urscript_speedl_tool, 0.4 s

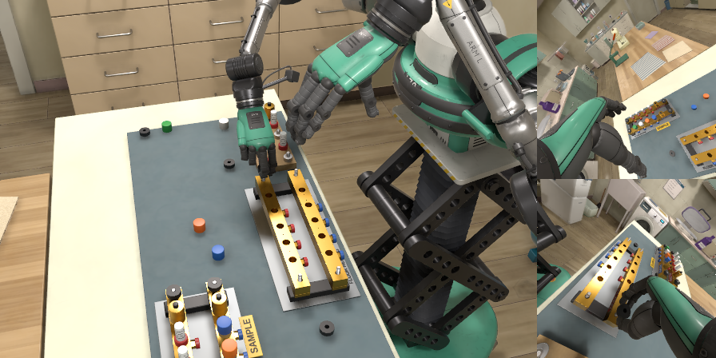R -14 849 1043, 1 100 1, 23 1 -97, 20, tips 15 29 124, 24 64 125, 6 64 125, -10 43 56, -22 42 51. L 87 474 687, 0 100 0, 94 0 34, 96, tips 15 12 123, 21 -106 124, 4 -106 125, -13 -107 122, -28 -104 102. Base. Camera 945, 0 65 76, 100 0 0

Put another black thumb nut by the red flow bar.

speedl(in_tool([-0.001, -0.002, 0.018, 0.00, 0.00, 0.00]), a=5) # right
rq_move(241) # right
set_thumb([0.000, 0.000, 0.000]) # right
set_index([0.000, 0.000, 0.000]) # right
set_middle([0.000, 0.000, 0.000]) # right
set_ring([0.000, 0.000, 0.000]) # right
set_little([0.000, 0.000, 0.000]) # right
speedl(in_tool([0.000, 0.000, 0.000, 0.00, 0.00, 0.00]), a=5) # left
rq_move(0) # left
set_thumb([0.000, 0.000, 0.000]) # left
set_index([0.000, 0.000, 0.000]) # left
set_middle([0.000, 0.000, 0.000]) # left
set_ring([0.000, 0.000, 0.000]) # left
set_little([0.000, 0.000, 0.000]) # left
set_base([0.000, 0.000, 0.000])
